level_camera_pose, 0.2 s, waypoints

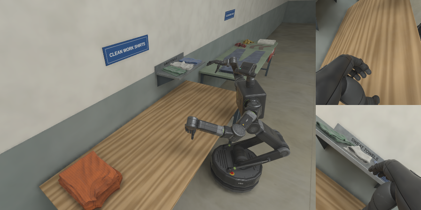R 539 701 1817, -53 81 27, -72 -59 37, 96, tips 15 -12 123, 21 106 124, 4 106 125, -13 107 122, -27 102 104. L 208 902 1004, 0 100 0, -12 0 -99, 50, tips 15 -14 124, 21 -79 125, 4 -80 125, -13 -80 121, -27 -82 110. Base. Camera 1045, -3 53 85, 100 5 0
R635675704447581527428441537096t500500500i500500500m500500500r500500500l500500500 L552725501500600500488500401050t500500500i500500500m500500500r500500500l500500500 B500500500

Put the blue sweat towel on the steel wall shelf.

done
